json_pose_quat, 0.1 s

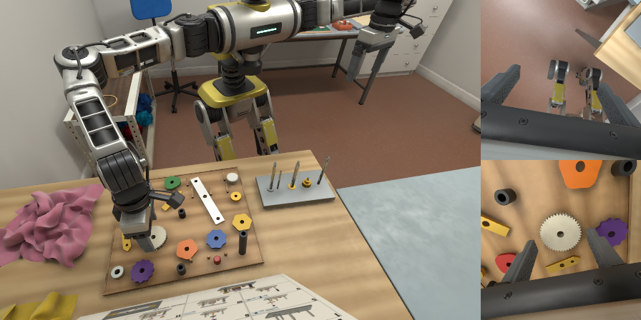R 394 -521 46, 0 0 -100, 92 -39 0, 71. L 362 178 256, 0 0 -100, 0 -100 0, 110. Base. Camera 741 -510 571, -59 40 -71, 54 84 2
{"right": {"position": [0.394, -0.521, 0.046], "rotation": [0.001, -0.835, -0.551, -0.001], "gripper": 0.071}, "left": {"position": [0.362, 0.178, 0.256], "rotation": [0.000, 1.000, 0.001, 0.000], "gripper": 0.110}, "base": [0.000, 0.000, 0.000]}

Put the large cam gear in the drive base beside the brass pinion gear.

{"right": {"position": [0.394, -0.521, 0.044], "rotation": [0.000, -0.835, -0.551, -0.001]}}
